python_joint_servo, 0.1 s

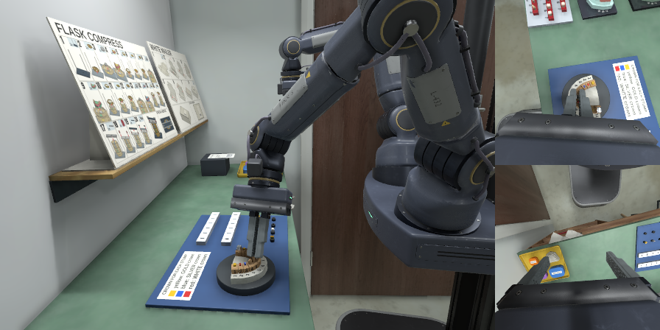R joints -9 10 5 97 -21 79 19, 411 -204 259, 0 0 -100, 0 100 0, 110. L joints 31 34 35 113 -80 70 -46, 433 348 67, 7 50 -87, 99 -14 0, 5. Torso joints 475. Camera 325 804 368, 24 -93 -27, -97 -23 -5
right.servo_j([-0.161, 0.181, 0.091, 1.684, -0.362, 1.381, 0.339])
right.gripper.move(0.110)
left.servo_j([0.539, 0.599, 0.608, 1.971, -1.403, 1.226, -0.809])
left.gripper.move(0.005)
torso.move(0.475)

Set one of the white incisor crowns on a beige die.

left.servo_j([0.539, 0.603, 0.605, 1.972, -1.407, 1.224, -0.806])
left.gripper.move(0.000)
